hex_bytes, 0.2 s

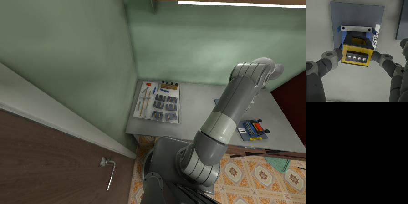R 693 694 468, -1 100 -3, -1 -3 -100, 56, tips 0 -41 176, 30 95 177, 0 38 178, -30 95 177. Base. Camera 835, 0 85 53, 100 0 0

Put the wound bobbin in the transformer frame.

8157F18DA79178C70BBA5800800800800800800800800800800800800800800800
